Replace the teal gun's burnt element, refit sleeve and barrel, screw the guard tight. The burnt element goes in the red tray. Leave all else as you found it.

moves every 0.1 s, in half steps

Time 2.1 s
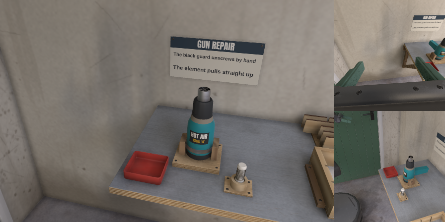C530 R387547366537533587593489465110e410456284

hold
R516502505502510508500
R538504510507524522500
R565506519513544535500
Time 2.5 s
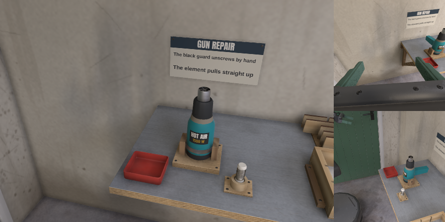C530 R391548367541534585590496457110e410456285

R589508524520564549500
R601512528528576555500
R607512528534582555500
R609512528540586552500
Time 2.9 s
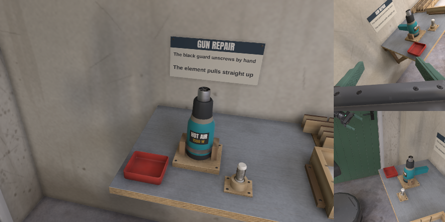C530 R411550373567540563551537422110e407457291

R607512528546588548500
R605514526550590544500
R603514526554590540500
R603512526558592536500
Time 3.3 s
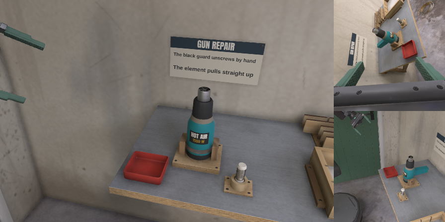C530 R434553379582550528480571433110e406459303

R601512526559592532500
R599514526561592525500
R597514528563594521500
R595514530563594517500
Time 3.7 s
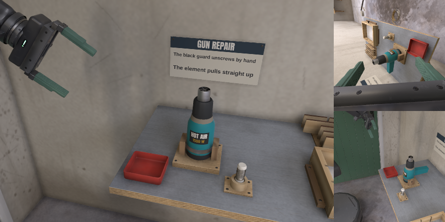C530 R455556385579561496439579499110e411462317

R595514530563592513500
R593512530562592509500
R593512532562592507500
R591512534562594505500
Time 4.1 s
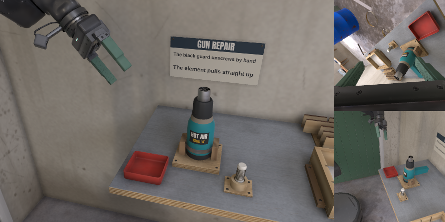C530 R476559392563574478458557571110e420468329

R591512534560596504500
R591512534558598502500
R592510536558598502500
R588508536558598504500
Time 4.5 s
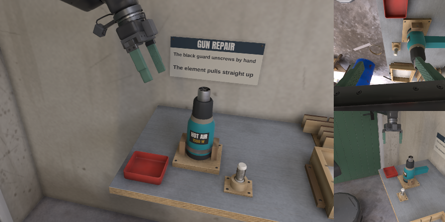C530 R498562401539589475532512594110e434475339

R586508538554598504500
R584506539550598504500
R580506537548598506500
R576506535544596510500
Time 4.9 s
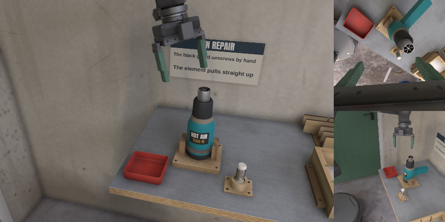C530 R516564410521597488587487547110e448484345

R574508535541594512500
R559528530533586515500
R541556520521574519500
R520564509511554518500
